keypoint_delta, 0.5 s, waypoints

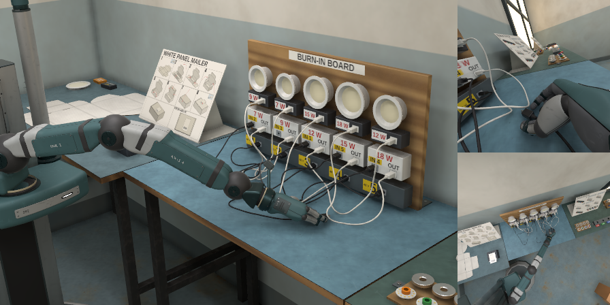R 202 790 1459, 74 53 41, 49 0 -87, 18, tips 15 24 125, 15 70 126, 7 44 74. Base. Camera 802, -2 38 93, 100 5 0

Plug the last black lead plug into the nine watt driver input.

R503500500502501496497501504t498501500i500498499m500500500 B500500500
